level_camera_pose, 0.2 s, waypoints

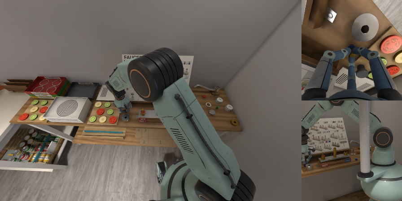R -182 650 370, 0 100 -1, -100 0 -7, 7, tips 0 -11 146, 10 6 147, -10 6 146. Base. Camera 689, 0 82 57, 100 0 0
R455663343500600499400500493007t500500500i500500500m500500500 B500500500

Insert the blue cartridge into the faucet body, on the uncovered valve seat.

R455661343500600499400500493000t500510495i487492492m512494492
